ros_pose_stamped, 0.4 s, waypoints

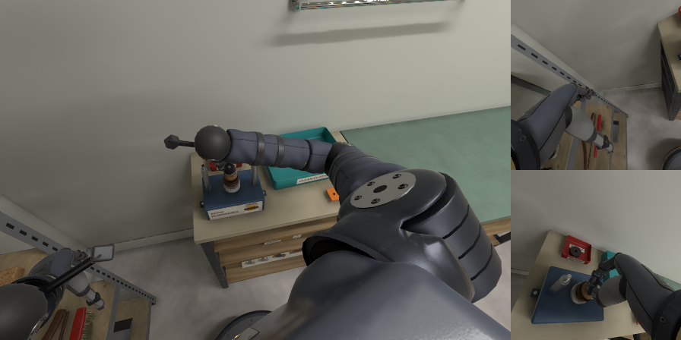R 487 -278 185, 1 0 -100, 64 -77 0, 8, tips 22 39 121, 23 54 123, 6 68 126, -10 41 57, -21 40 52. L 423 121 200, 0 0 -100, -100 0 0, 96, tips 15 12 123, 21 -106 124, 4 -106 125, -13 -107 122, -28 -104 102. Base. Head -43 50. Camera 110 -50 686, 47 -44 -77, -68 -73 0
right_pose: {position: {x: 0.4866, y: -0.2782, z: 0.1855}, orientation: {x: 0.940, y: 0.341, z: 0.005, w: 0.001}}
right_gripper: {position: 0.0076}
right_thumb: {thumb_x: 0.0216, thumb_y: 0.0386, thumb_z: 0.1212}
right_index: {index_x: 0.0225, index_y: 0.0544, index_z: 0.1230}
right_middle: {middle_x: 0.0062, middle_y: 0.0678, middle_z: 0.1259}
right_ring: {ring_x: -0.0096, ring_y: 0.0410, ring_z: 0.0574}
right_little: {little_x: -0.0214, little_y: 0.0404, little_z: 0.0522}
left_pose: {position: {x: 0.4232, y: 0.1215, z: 0.1997}, orientation: {x: -0.707, y: 0.707, z: 0.000, w: 0.000}}
left_gripper: {position: 0.0960}
left_thumb: {thumb_x: 0.0151, thumb_y: 0.0120, thumb_z: 0.1231}
left_index: {index_x: 0.0211, index_y: -0.1057, index_z: 0.1242}
left_middle: {middle_x: 0.0040, middle_y: -0.1062, middle_z: 0.1253}
left_ring: {ring_x: -0.0125, ring_y: -0.1069, ring_z: 0.1215}
left_little: {little_x: -0.0281, little_y: -0.1044, little_z: 0.1022}
base: {forward: 0.0000, left: 0.0000, turn_left: 0.000}
head: {pan: -0.749, tilt: 0.876}

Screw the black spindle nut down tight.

right_pose: {position: {x: 0.4793, y: -0.2844, z: 0.1856}, orientation: {x: 0.957, y: 0.289, z: 0.002, w: 0.001}}
right_gripper: {position: 0.0000}
right_thumb: {thumb_x: 0.0186, thumb_y: 0.0596, thumb_z: 0.1122}
right_index: {index_x: 0.0205, index_y: 0.0426, index_z: 0.1188}
right_middle: {middle_x: 0.0050, middle_y: 0.0451, middle_z: 0.1169}
right_ring: {ring_x: -0.0101, ring_y: 0.0432, ring_z: 0.0558}
right_little: {little_x: -0.0211, little_y: 0.0404, little_z: 0.0521}
left_pose: {position: {x: 0.4206, y: 0.1207, z: 0.2010}, orientation: {x: -0.707, y: 0.707, z: 0.000, w: 0.000}}
base: {forward: -0.0001, left: 0.0000, turn_left: 0.000}
